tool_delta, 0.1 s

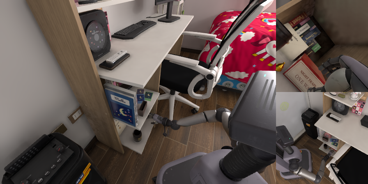R 63 826 578, -59 74 34, -62 -67 39, 44, tips 13 11 105, 18 67 106, 3 68 105, -11 68 102. Camera 903, -2 67 74, 100 3 0

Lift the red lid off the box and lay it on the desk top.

R492499507501500497500t500500500i500501500r500500500
